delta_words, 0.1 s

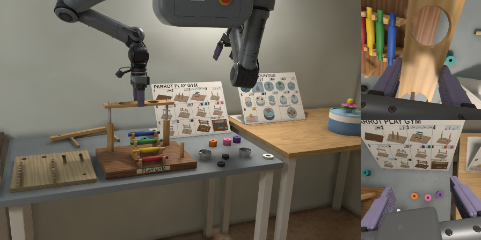R 219 180 1776, -28 87 42, 83 0 56, 94. L -171 368 1544, 2 100 1, -36 0 93, 59. Base. Camera 615, 1 28 96, 100 -3 0

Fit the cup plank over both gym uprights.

R right 0 L down 9 close 10
